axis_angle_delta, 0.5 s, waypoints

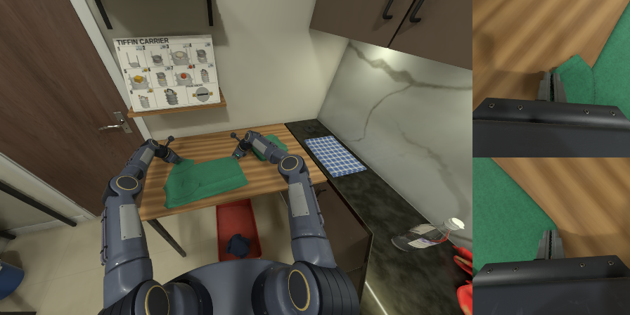R 743 -69 18, 26 47 -85, 88 -48 0, 2. L 761 244 18, 37 -45 -81, -78 -63 -1, 3. Base. Head -7 46. Camera 54 -9 723, 69 -8 -72, -12 -99 0

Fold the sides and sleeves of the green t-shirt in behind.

right position: -0.5 0.3 -0.5; rotation: -0.53 0.83 0.16 0.6; gripper: 0.5
left position: -0.5 -0.3 -0.5; rotation: 0.16 0.83 -0.53 0.6; gripper: 0.5
base: 0.0 0.0 0.0
